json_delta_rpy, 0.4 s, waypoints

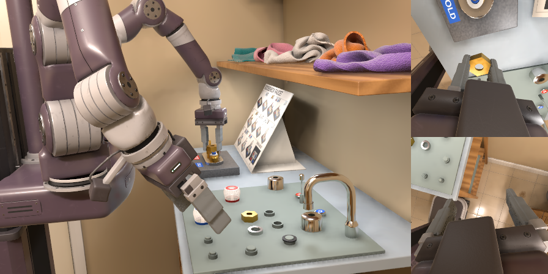R 276 -393 187, 50 23 -83, 43 -90 1, 94. L 385 305 115, -1 -1 -100, 91 -41 0, 35. Base. Camera 230 -970 423, 10 97 -21, 99 -12 -6

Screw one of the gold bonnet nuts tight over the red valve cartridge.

{"right": {"position": {"x": 0.1, "y": 0.3, "z": 0.1}}, "left": {"position": {"x": 11.0, "y": 148.4, "z": 12.3}, "rotation": {"roll": 0.7, "pitch": -0.1, "yaw": 28.6}, "grip": 0.25}, "base": {"forward": 0.1, "left": 0.0, "turn_left": 0.0}}
